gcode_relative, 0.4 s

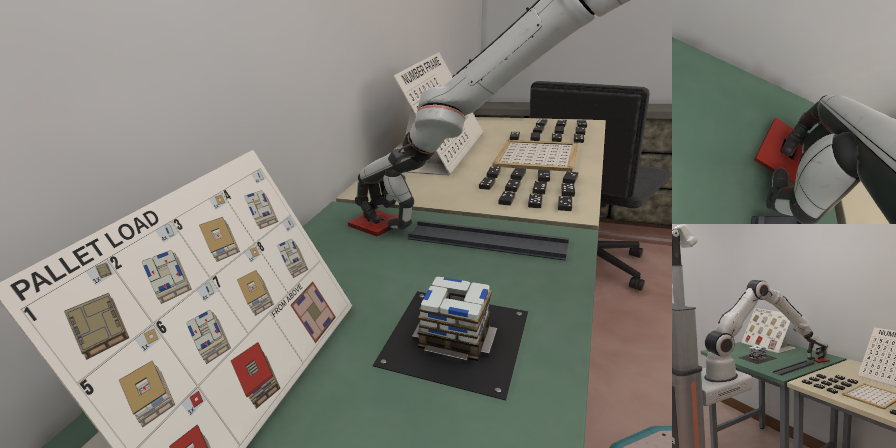R 782 -65 4, 0 0 -100, 93 -37 0, 11, tips 24 42 155, 25 87 157, 9 62 90, -14 58 81, -31 59 73. Base. Camera 419 871 483, 41 -81 -42, -90 -42 -9

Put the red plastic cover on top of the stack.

G91 G1 X0.4 Y0.3 Z4.0 A0.0 B0.0 C0.0 S0.0
M100 (middle) 0.0 1.8 -1.4
M100 (ring) 0.1 1.6 -1.6
